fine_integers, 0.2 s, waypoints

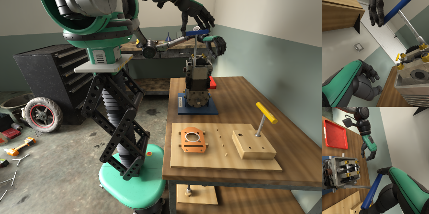R 395 29 1172, 25 -35 -90, 80 60 -1, 96, tips 24 -12 121, 22 116 120, 4 117 125, -15 130 111, -33 115 94. L 534 166 1041, 32 -49 -81, -42 69 -59, 16, tips 15 -31 124, 21 -62 125, 4 -62 125, -12 -63 122, -28 -65 109. Base. Camera 313 -736 1242, -11 85 -51, 99 9 -6
39504,2881,117242,12120,24500,-2908,9600,2413,-1198,12074,2202,11585,11980,443,11696,12467,-1522,12985,11071,-3315,11540,9414,53406,16606,104096,-7642,27188,-8752,1583,1492,-3124,12438,2105,-6187,12533,388,-6228,12483,-1247,-6251,12174,-2777,-6468,10917,0,0,0

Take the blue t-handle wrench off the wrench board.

39508,2879,117012,12120,24515,-2914,9600,2255,-179,12276,2212,11764,11924,509,10430,12864,-1514,12988,11131,-3389,11570,9376,53400,16633,104096,-7642,27188,-8751,1620,1499,-3101,12401,2103,-6207,12538,389,-6246,12491,-1249,-6244,12176,-2769,-6449,10918,8,14,1
